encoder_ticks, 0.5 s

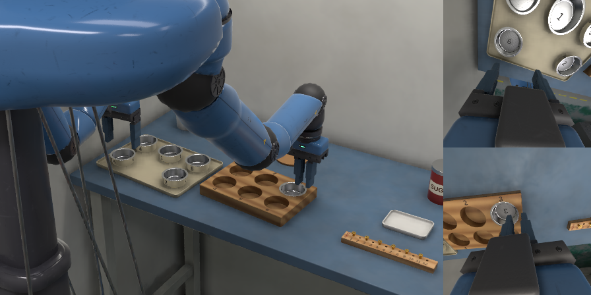R joints -5 40 52 0 -91 5, 658 -160 69, 0 0 -100, 0 -100 0, 19. L joints 13 21 89 0 -110 -7, 540 321 99, 0 0 -100, 11 -99 0, 73. Torso joints 711. Camera -783 -821 1027, 74 47 -48, 53 -85 0
1986,2503,2634,2048,1008,2110,19,2195,2282,3066,2048,795,1970,73,711

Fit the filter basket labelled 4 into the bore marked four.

2002,2505,2749,2047,888,2093,94,2214,2421,2804,2049,917,2165,19,711
